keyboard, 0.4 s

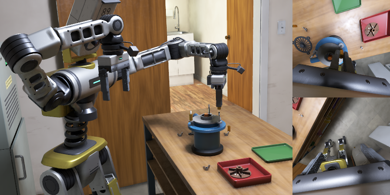R -111 273 1143, 0 100 0, -45 0 -89, 110. L 267 416 1437, 0 100 0, -30 0 -95, 13. Base. Camera 1497, -2 25 97, 100 6 0

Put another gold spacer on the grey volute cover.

L> a1 f24 s1 k1 q1 x13
